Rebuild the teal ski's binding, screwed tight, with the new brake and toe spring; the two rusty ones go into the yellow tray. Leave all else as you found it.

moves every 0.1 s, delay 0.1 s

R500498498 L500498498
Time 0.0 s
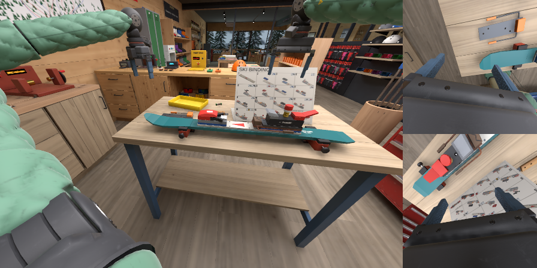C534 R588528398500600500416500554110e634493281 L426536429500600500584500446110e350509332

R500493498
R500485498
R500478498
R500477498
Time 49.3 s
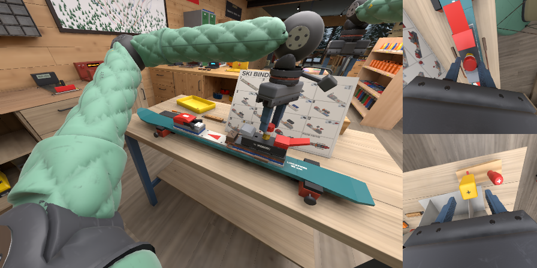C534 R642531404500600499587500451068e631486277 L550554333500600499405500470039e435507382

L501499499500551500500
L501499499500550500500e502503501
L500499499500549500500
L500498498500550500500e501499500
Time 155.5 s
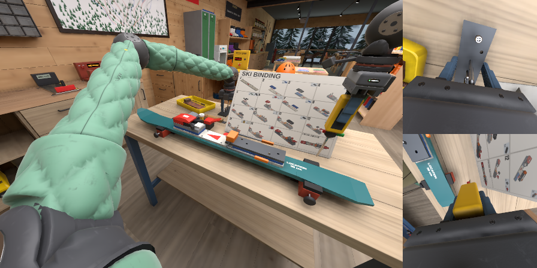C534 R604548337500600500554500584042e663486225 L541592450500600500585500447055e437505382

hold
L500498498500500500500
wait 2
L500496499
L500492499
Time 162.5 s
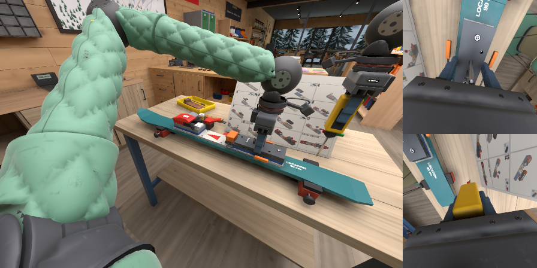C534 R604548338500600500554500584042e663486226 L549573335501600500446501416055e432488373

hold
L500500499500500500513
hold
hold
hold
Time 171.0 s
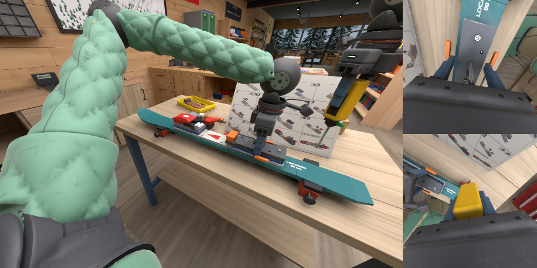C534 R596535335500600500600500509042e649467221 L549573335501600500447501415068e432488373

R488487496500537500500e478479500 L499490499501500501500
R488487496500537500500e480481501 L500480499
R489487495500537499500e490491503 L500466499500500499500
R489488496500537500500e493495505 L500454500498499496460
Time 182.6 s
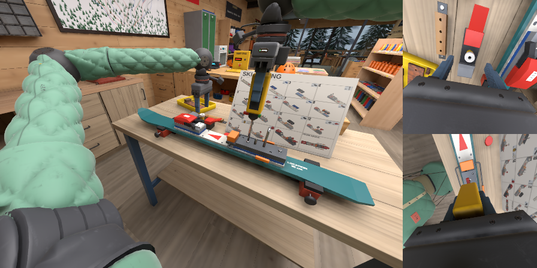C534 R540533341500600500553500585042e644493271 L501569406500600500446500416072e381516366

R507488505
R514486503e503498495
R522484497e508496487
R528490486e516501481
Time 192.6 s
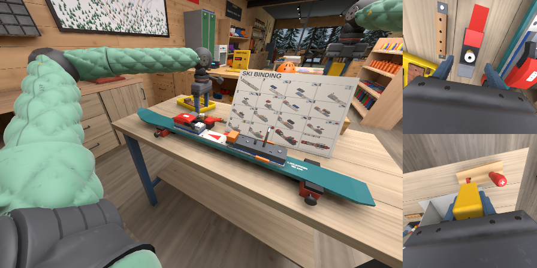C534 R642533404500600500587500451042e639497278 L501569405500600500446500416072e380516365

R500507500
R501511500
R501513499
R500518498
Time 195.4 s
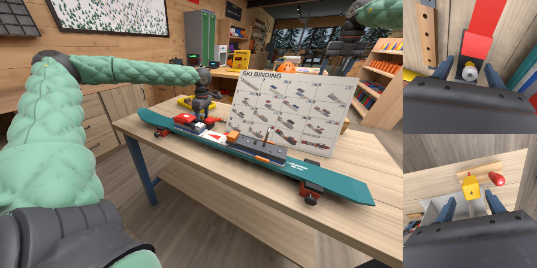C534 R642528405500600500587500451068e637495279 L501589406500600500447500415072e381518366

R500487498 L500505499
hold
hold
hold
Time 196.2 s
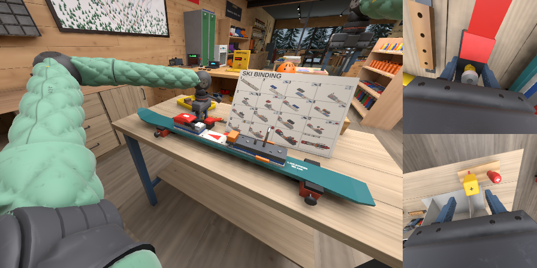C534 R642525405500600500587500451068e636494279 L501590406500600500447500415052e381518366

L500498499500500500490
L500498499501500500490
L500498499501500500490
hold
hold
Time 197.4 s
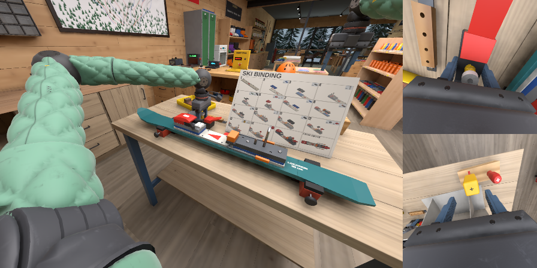C534 R642525405500600500587500451068e636494279 L501586406500600501447501415052e381516365

L501455497
L505458492
L511462484
L518466473
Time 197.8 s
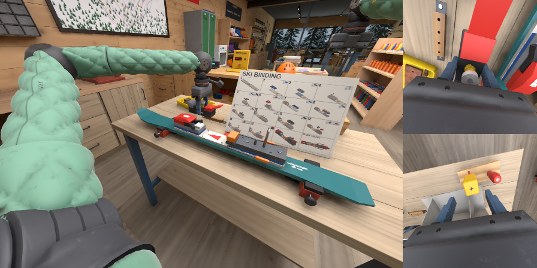C534 R642526405500600500587500451068e636495279 L502569404500600501447501415052e382510363

L524467464e521480503
L528469458e523480504
L530472455
L530475455
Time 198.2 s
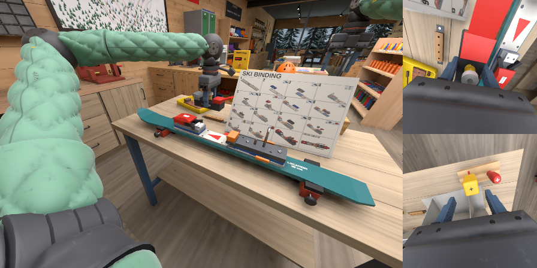C534 R642525405500600500587500451068e636494279 L512556389500600501447501415052e389500363

L531477454
L531479454e532477502
L532481453e533479502
L531483453e535478501
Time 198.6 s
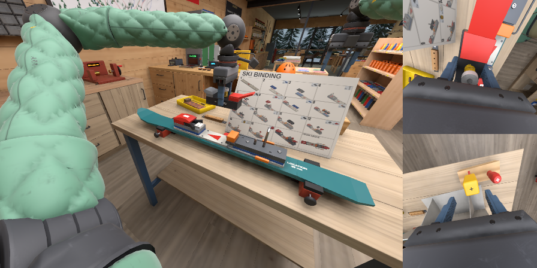C534 R642525405500600500587500451068e635495280 L525547370500600501447501415052e401489362

L532484452499500500500
L533485452
L533489451
L532494453e541482499
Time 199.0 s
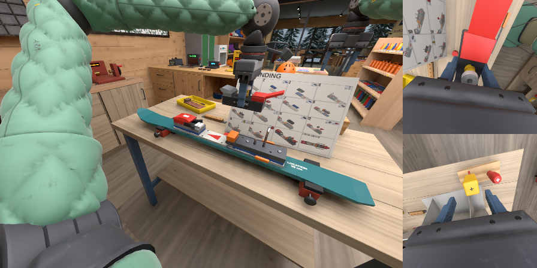C534 R642525405500600500587500451068e635494280 L539542350500600501447500415052e416476359

L528500458
L522508468
L513514480
L506515490
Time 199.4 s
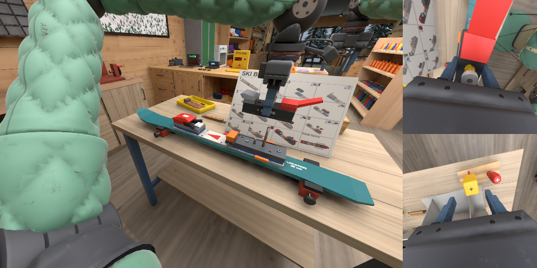C534 R642525405500600500587500451068e635494280 L549543335500600501447500415052e427471358

L502513496
L500507499
L500501499
hold
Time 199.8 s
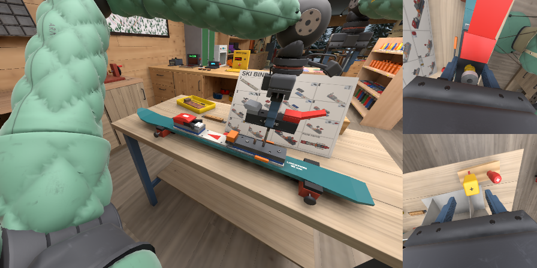C534 R642525405500600500587500451068e635494280 L550549333500600500447500415052e429471359

hold
hold
L501500499
L501502499
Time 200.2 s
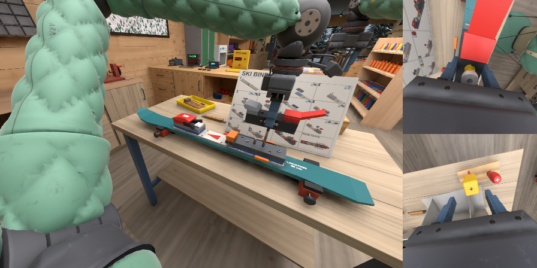C534 R642525405500600500587500451068e635494280 L550549333500600500447500415052e429471359

L500504499500500499500
L500504499
L500503499
L500503498
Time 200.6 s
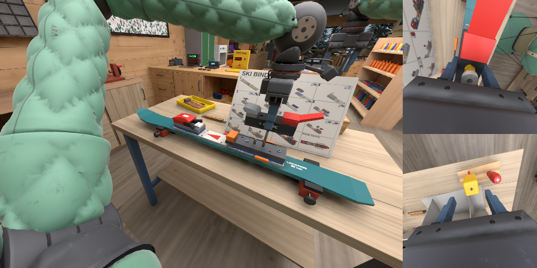C534 R642525405500600500587500451068e635494280 L551551333501600500447501415052e429472360

L500504498
L500504498e507507507
L500503498e507507507
L500504499e507506506
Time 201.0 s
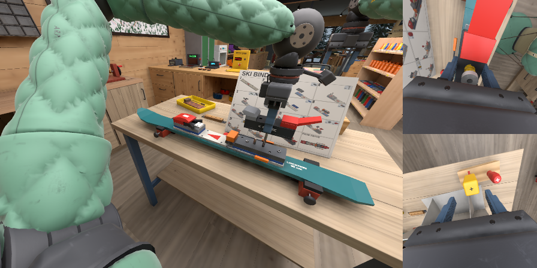C534 R642525405500600500587500451068e635494280 L550554333501600500447500415052e430473361

L501503499e507505505
L501504499e507505505
L500503498e507505505
L500503498
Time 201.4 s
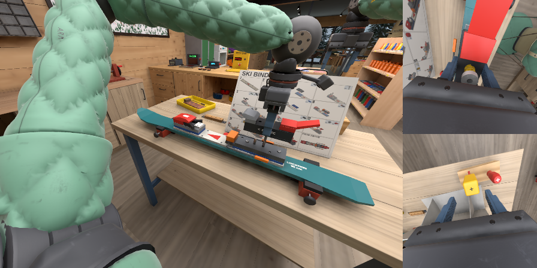C534 R642525405500600500587500451068e635494280 L551556333501600500447500415052e430474362

L500503499
L500504499
L500504498
L500504498
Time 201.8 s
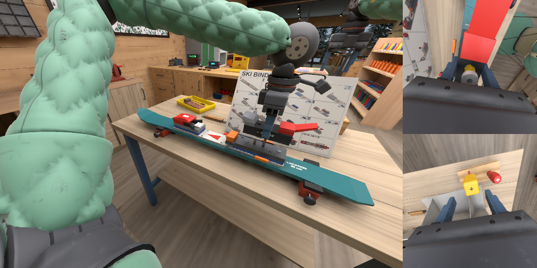C534 R642525405500600500587500451068e635494280 L550559333501600500447500415052e431474362

L500503499
L500503499
L500504498
L500504498
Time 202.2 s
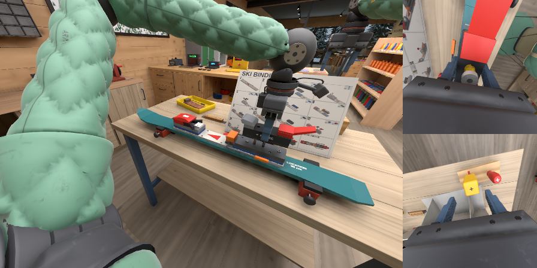C534 R642525405500600500587500451068e635494280 L550561333501600500447500415052e431475363

L500503499
L501503499
L500503499
L500503498
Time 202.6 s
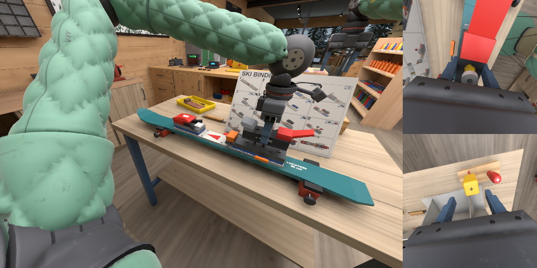C534 R642525405500600500587500451068e635494280 L550563333501600500447500415052e432475363

L500503498
L501504499
L501504499
L500503499
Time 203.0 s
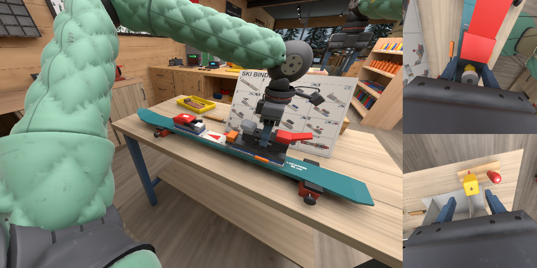C534 R642525405500600500587500451068e635494280 L551566333501600500447500415052e433476364

L500503499
L500503499
L500504498
L500504498
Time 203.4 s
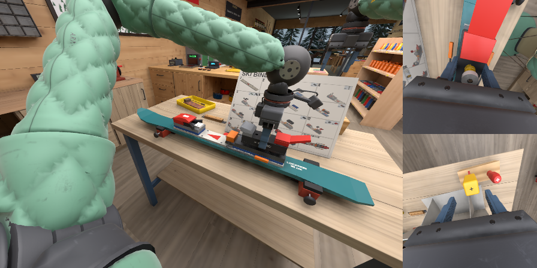C534 R642525405500600500587500451068e635494280 L551568333501600500447500415052e433476364

L500503499e507508506
L501503499e507508507
hold
hold
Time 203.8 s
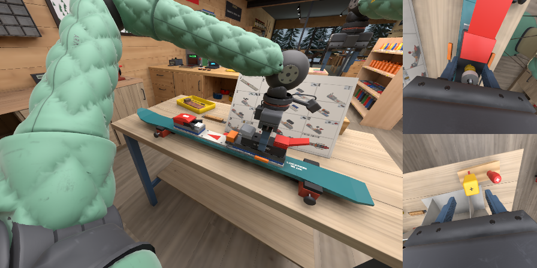C534 R642526405500600500587500451068e635494280 L551570333500600500447500415052e434478365

hold
L500498499500500500500
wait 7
L500499499500500500520
hold
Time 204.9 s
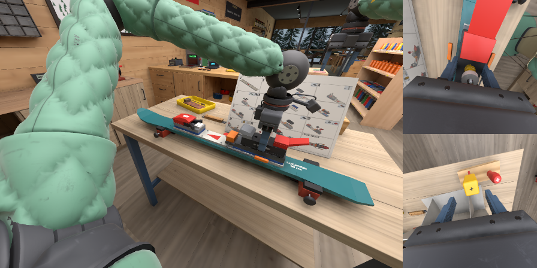C534 R642526405500600500587500451068e635494280 L551570333500600500447500415057e434478365

hold
hold
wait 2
L500488498501500500500
L500477498
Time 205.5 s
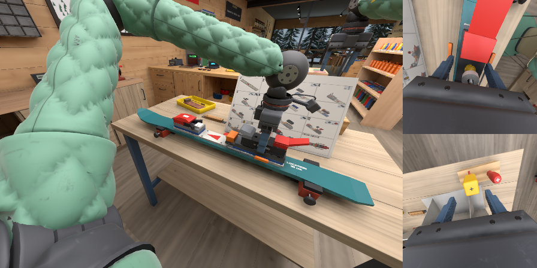C534 R642526405500600500587500451068e635494280 L550570333500600500447500415072e434477365

L501462498
L500453500500499500476e492493493
L495458508500490500500e488495494
L490472518500480500500e484507502
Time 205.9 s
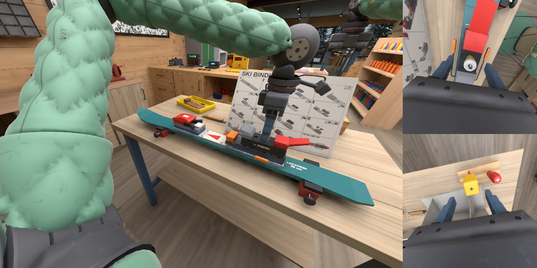C534 R642525405500600500587500451068e635494280 L550553334501600501449501414072e428473360

L485486530500469500500e481515508
L482495538500461500500e479512504
L480501541500457500500e479505498
L480505539500456500500e482502496
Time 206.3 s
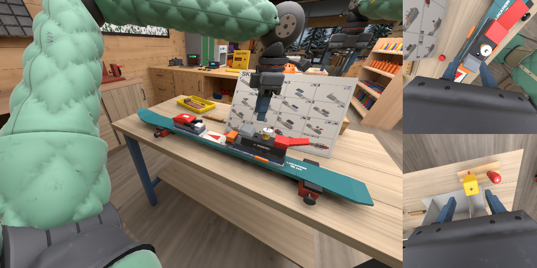C534 R642526405500600500587500451068e635495280 L544549348501600500495500400048e417476360

L480509540500456500500e484503497
L480515539500458500500e488504499
L480524539500458501500e492506502
L482532538500460500500
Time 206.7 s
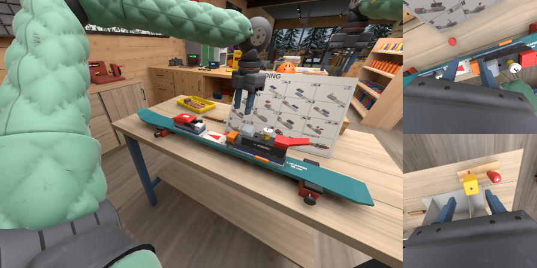C534 R642526405500600500587500451068e635495280 L535555366501600500556499417048e409477358

L487541528501470500500
L491543516501481500500
L496533506501491501500
L499519501
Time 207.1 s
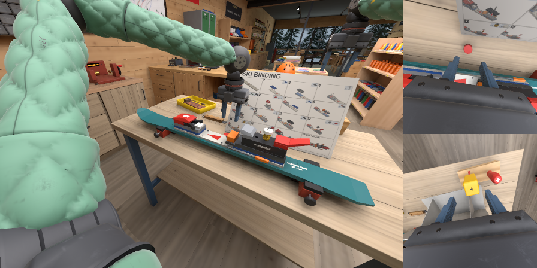C534 R642526405500600500587500451068e636495279 L529572376500600500584500446048e409480360

L501508499
hold
hold
L500498498
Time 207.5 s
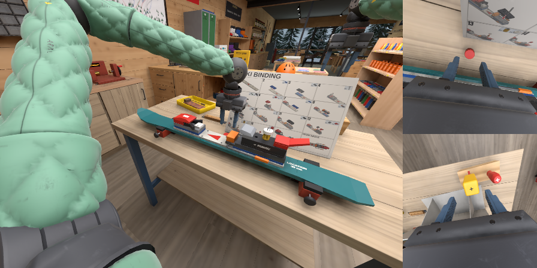C534 R642526405500600500587500451068e635494279 L529576377500600500584500446048e410480361

hold
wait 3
L500503499500496500500
L500508499500491499500e507506507
L500517499500485499500e508512511
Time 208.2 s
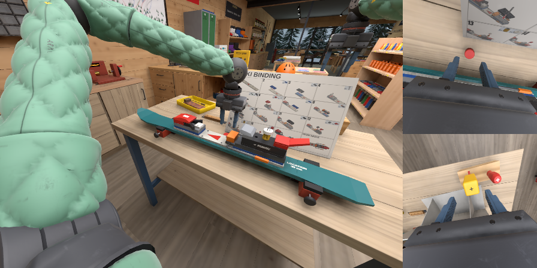C534 R642526405500600500587500451068e635494280 L529577377500600500586500450048e410481361

L500524499500481500500e507521517
L500526500500486500500e509521518
L500523500500494500500e510514513
L500516498500498500500
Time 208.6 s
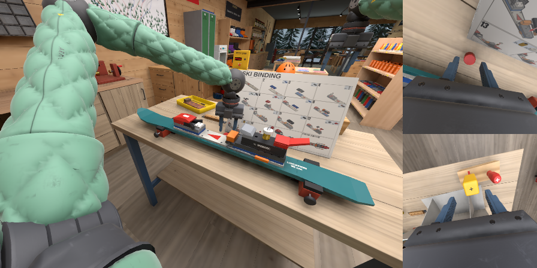C534 R642526405500600500587500451068e635494279 L529588377500600500595500469048e412487366

L500510498
L500504499
hold
hold
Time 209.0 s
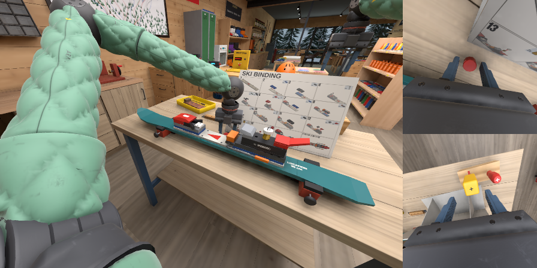C534 R642525405500600500587500451068e635494280 L529592377500600500595500470048e413487367

hold
L500498498500500500460
L500498498500500500460
L501498498500500500460
L501499499500500500469
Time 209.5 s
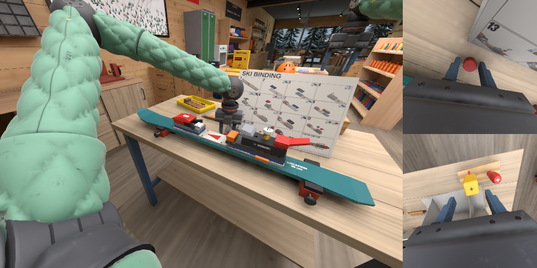C534 R642525405500600500587500451068e635494280 L529592377500600500595500470029e413487366

L500499499
hold
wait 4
L500496499
L500492499
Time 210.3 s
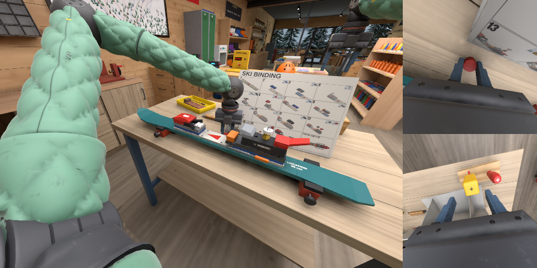C534 R642525405500600500587500451068e635494280 L529592377500600500595500470028e412487366

L501479497500499500500
L502465495500497500500
L505452490501493500500
L507446484500487500500e504480487
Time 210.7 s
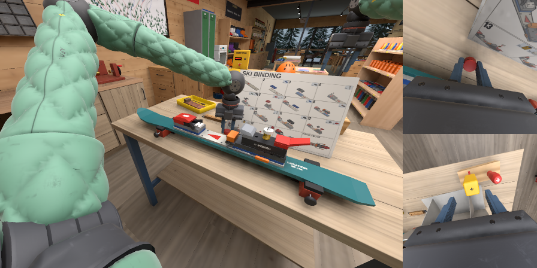C534 R642525405500600500587500451068e635494279 L530582376501600500596499473028e411482362

L511447477500481500500e506485492
L514451471500476500500e510488495
L517456465500470500500e515488496
L518461460499466500500e517495501
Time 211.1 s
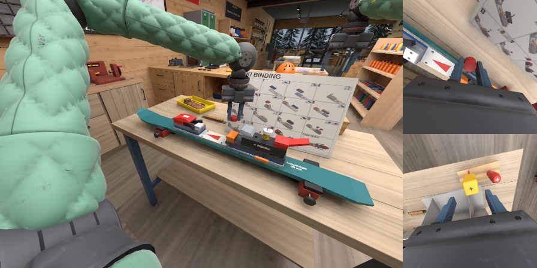C534 R642526405500600500587500451068e635495280 L535560366501600501600499503028e412475357

L520467456499463500500e521497505
L522473455499461500500e526492502
L523479452500459500500e532478490
L522487453500460500500e533470481
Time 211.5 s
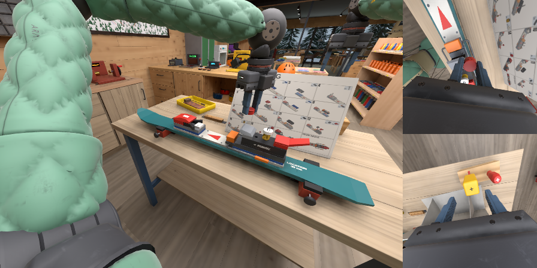C534 R642526405500600500587500451068e635495280 L544547348500600500583500556028e421468354

L519497460500466500500e530479488
L513508472499476499500e524496502
L506513485499487499500e517506510
L502511496e511508511
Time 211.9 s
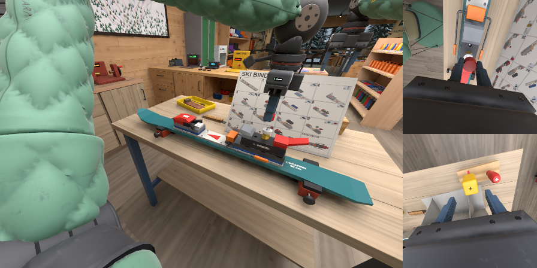C534 R642525405500600500587500451068e635495281 L550548334500600501551500586028e429462351

L500506500500499500500e507507508
L499501499
hold
hold
